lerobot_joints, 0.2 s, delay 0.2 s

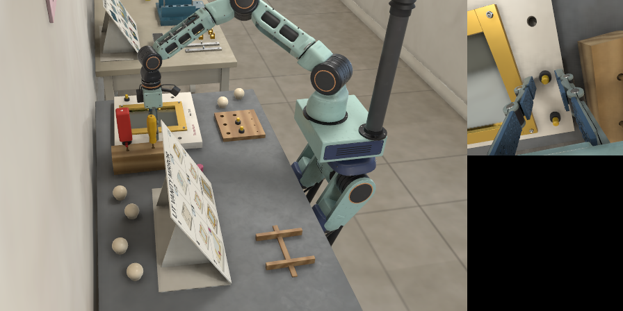R joints 44 59 48 81 -47 61 12, 593 -162 68, 0 -1 -100, -1 100 -1, 36. Torso joints 375. Base. Camera 681 1396 1109, -19 -78 -59, -98 21 3
{"j1.pos": 44.3, "j2.pos": 58.7, "j3.pos": 47.7, "j4.pos": 81.1, "j5.pos": -46.8, "j6.pos": 60.7, "j7.pos": 12.3, "grip.pos": 26, "t1.pos": 375.3, "forward.pos": 0.0, "left.pos": 0.0, "turn_left.pos": 0.0}

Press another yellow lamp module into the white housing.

{"j1.pos": 51.3, "j2.pos": 51.8, "j3.pos": 50.7, "j4.pos": 91.0, "j5.pos": -45.4, "j6.pos": 59.4, "j7.pos": 12.4, "grip.pos": 26, "t1.pos": 374.0, "forward.pos": 0.0, "left.pos": 0.0, "turn_left.pos": 0.0}
